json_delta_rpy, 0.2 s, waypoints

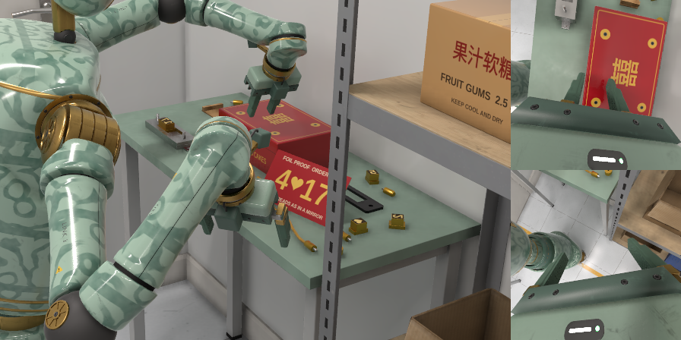R 324 -387 980, 32 43 -84, 80 -60 0, 110. L 571 237 935, -9 48 -87, 99 15 -2, 40. Base. Camera -45 -1456 1581, 31 86 -40, 94 -33 2

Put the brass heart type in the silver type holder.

{"right": {"position": {"x": -0.2, "y": -0.2, "z": -0.1}}, "left": {"position": {"x": -0.1, "y": -0.3, "z": 0.1}}, "base": {"forward": 19.5, "left": -21.4, "turn_left": -0.6}}
